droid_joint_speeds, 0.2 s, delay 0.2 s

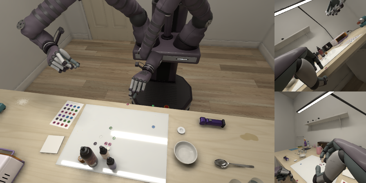R joints 6 37 -51 75 90 98 -78, 582 -372 943, 11 80 -59, 84 24 49, 13, tips 15 20 122, 16 62 123, 6 35 80, -9 33 70, -22 32 63. L joints -46 57 -2 120 30 -71 -20, 554 -149 757, 64 -23 -74, -69 25 -68, 12, tips 15 -19 139, 15 -57 140, 6 -35 79, -8 -32 69, -22 -31 62. Torso joints 389. Camera 1041 -12 1338, -66 -15 -73, -18 98 -4

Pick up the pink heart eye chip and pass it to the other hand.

[0.00, 0.00, 0.00, 0.00, 0.00, 0.00, 0.00, 0.91, 0.000, -0.002, 0.001, -0.005, 0.012, 0.006, 0.000, -0.005, 0.005, 0.000, -0.001, 0.005, 0.000, -0.001, 0.005, -0.01, 0.19, -0.02, -0.09, -0.10, -0.34, 0.10, 0.93, 0.000, -0.005, -0.001, 0.000, 0.000, 0.000, 0.000, 0.000, 0.000, 0.000, 0.000, 0.000, 0.000, 0.004, -0.008, 0.000]
